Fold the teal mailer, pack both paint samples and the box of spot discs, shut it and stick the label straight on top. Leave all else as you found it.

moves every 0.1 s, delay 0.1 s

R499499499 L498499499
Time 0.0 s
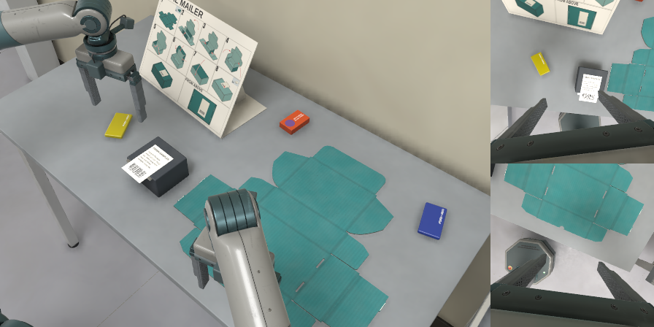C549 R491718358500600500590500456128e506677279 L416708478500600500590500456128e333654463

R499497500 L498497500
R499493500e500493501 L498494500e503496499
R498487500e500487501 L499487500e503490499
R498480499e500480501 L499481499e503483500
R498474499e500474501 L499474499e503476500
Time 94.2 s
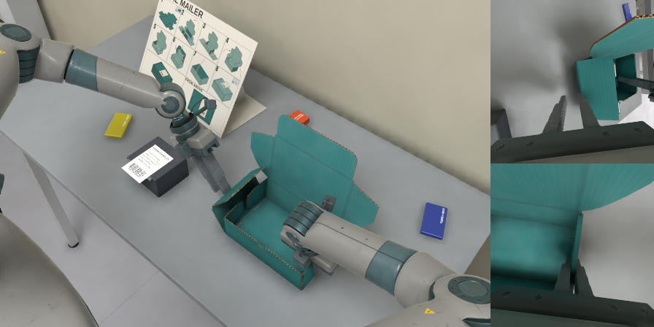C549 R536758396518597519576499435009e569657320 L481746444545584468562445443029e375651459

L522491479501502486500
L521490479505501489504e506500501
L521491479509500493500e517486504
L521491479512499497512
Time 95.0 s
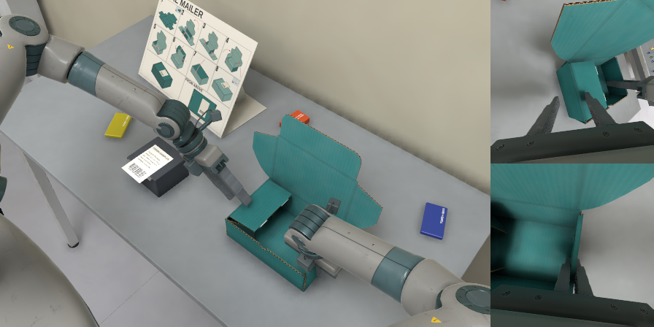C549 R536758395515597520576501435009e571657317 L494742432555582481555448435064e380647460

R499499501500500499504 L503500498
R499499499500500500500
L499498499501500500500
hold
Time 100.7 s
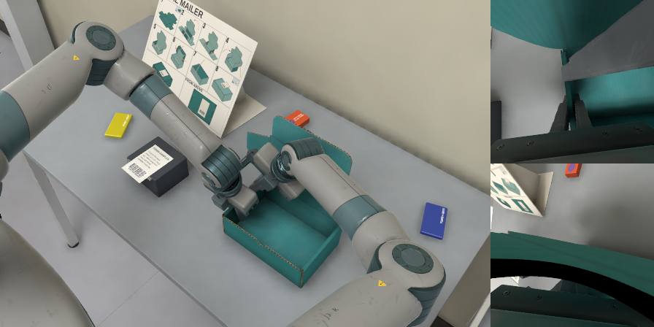C549 R500741443464585539568552449000e554667340 L491758434513597523577505437013e420647453

hold
hold
hold
R500512500
R500496500e499487507 L501500498500500500523
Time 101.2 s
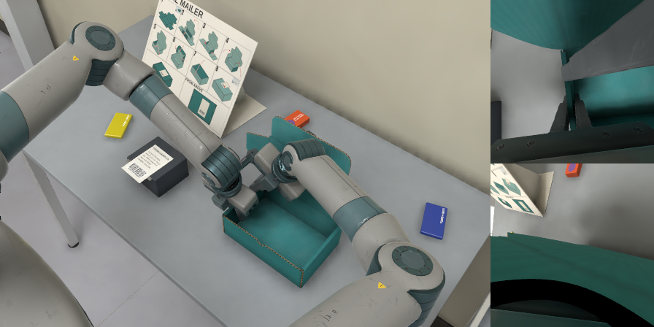C549 R500741443463584539567553449000e554668340 L491758434513597523577505437013e420647453

R499479501498500496500
R500464499499499496500
R506460481498499495500
R515470458496500494510 L498493497
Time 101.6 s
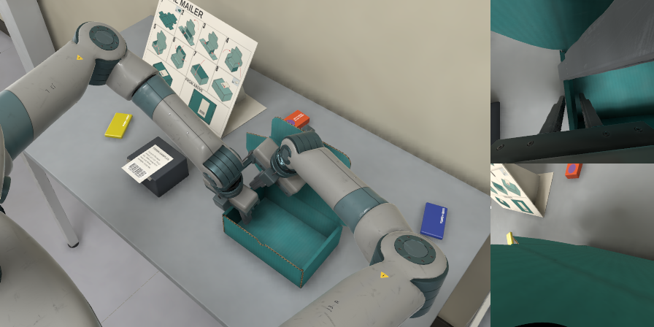C549 R500737444465586537569550448000e555663341 L492759434513597522577505437036e420647453

R524482439493500493507e529474466 L499476498e499484501
R530487429491501493503e531474459 L500456499e496469503
R532488425490500493500e530473457 L500436501e493455505
R532489422490500493506 L494429503500499500500e484451505
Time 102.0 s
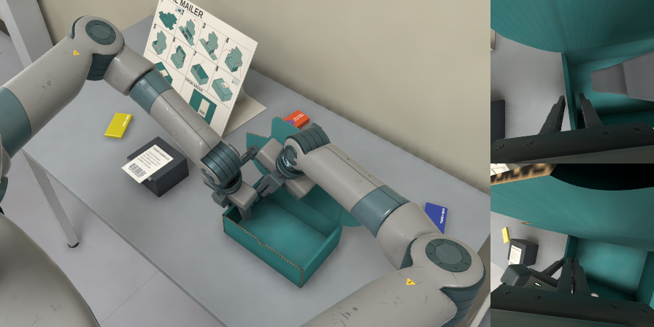C549 R507729429472590533572542445005e563653332 L491752434513596523577505437036e419643453

R532489421490500492500 L479443517498497500500e467462509
R532489421489500492504 L461465534497494501505e447477514
R531489422489501492500 L447487548495492501500e435491515
R531489423489501492504 L440498554495491501505e430497513
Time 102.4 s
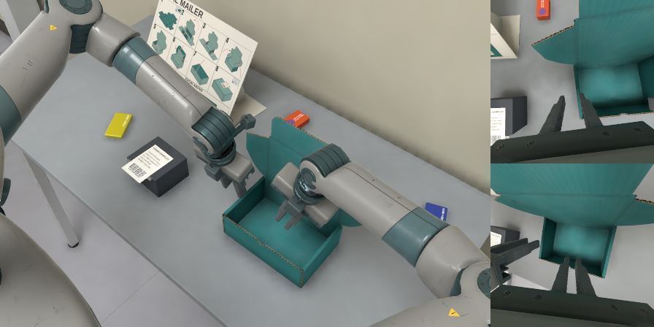C549 R518725404480595524575530441015e573645316 L487733438512597522579504439041e410629456

R531489422489500492500 L438503556495491501500
R532489421489500492504 L438503556495491501505
R532488421489500492500 L438504555495490501500
R532489422489501493504 L438504555495490501505e440506499
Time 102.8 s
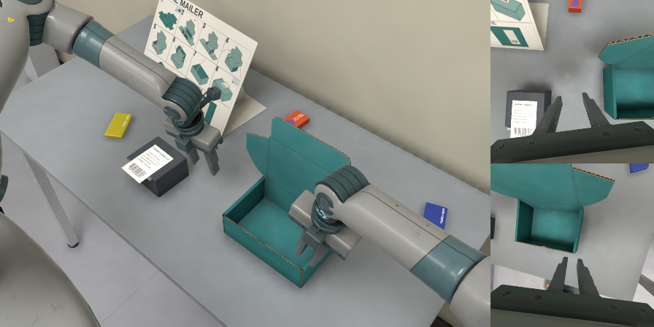C549 R528722380490599513577517438023e578638299 L467733456510598517585501447051e386629460

R530489426490501493500 L438504555495490501500e444504496
R527491433491500494503 L438504556496491501505e449503494
R518493453493500495500 L438504556496491501500e455505493
R510496473 L439503556496491502505
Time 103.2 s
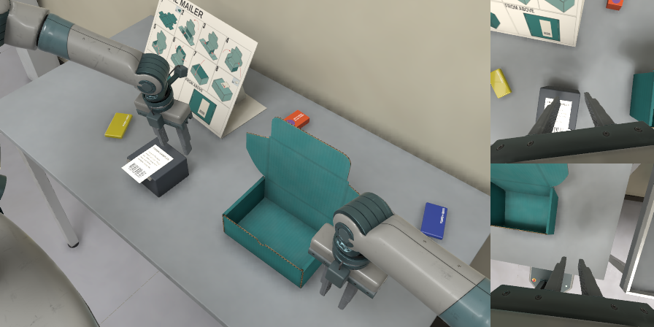C549 R539718356498600504577504436030e581634281 L447735474507599512590499456061e365630458

L438503556496491502500
L438504556496490502505
L438505556496490502500e480509495
L438505555496490502505e486508496
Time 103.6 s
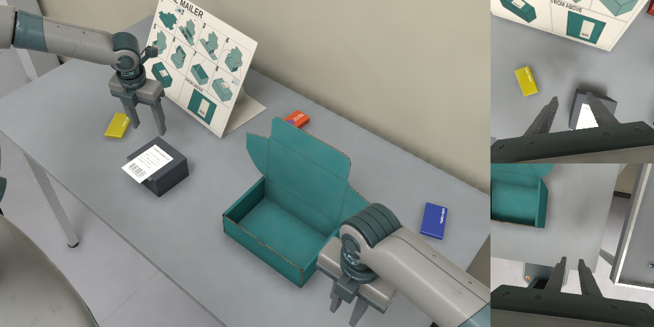C549 R541717350500600500577500436030e581633276 L427736492505600508594498466071e352632455

L440511553496491502500e497512500
L443519550496491502509e505516503
L455534540497491502500
L468543529498492503500
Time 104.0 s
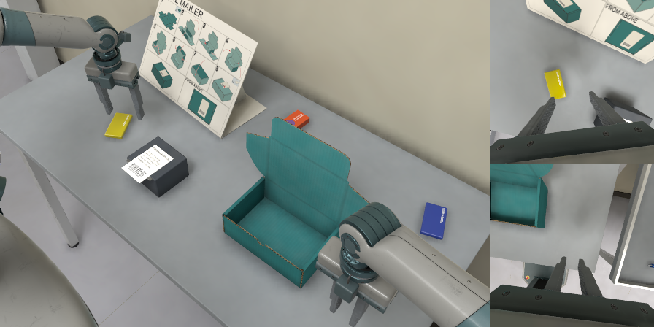C549 R541717350500600500577500436030e581633277 L407740510503600502597498476085e349636454

L482536516499494502500
L492521507
hold
hold
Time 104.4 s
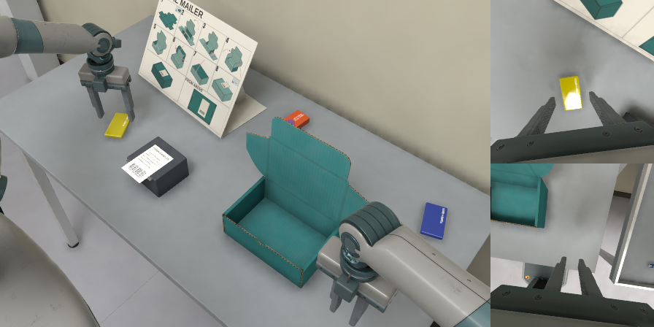C549 R541717350500600500577499436030e581633277 L398752517501600499599499483085e354643456

hold
hold
hold
hold
